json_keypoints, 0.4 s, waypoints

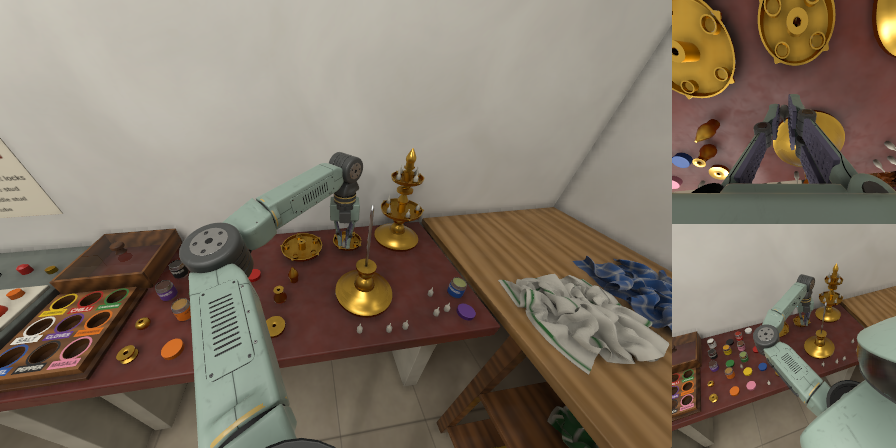R 752 -258 104, 0 0 -100, -37 -93 0, 11. Base. Camera 238 -32 566, 76 -29 -58, -36 -93 0
{"arm": {"points": [752.3, -258.3, 224.0, 758.0, -244.2, 103.9, 746.7, -272.7, 104.0]}, "base": [0.0, 0.0, 0.000]}

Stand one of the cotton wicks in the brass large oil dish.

{"arm": {"points": [805.4, -195.4, 223.2, 810.5, -181.7, 103.2, 799.7, -209.1, 103.2]}, "base": [-0.1, 0.2, 0.000]}
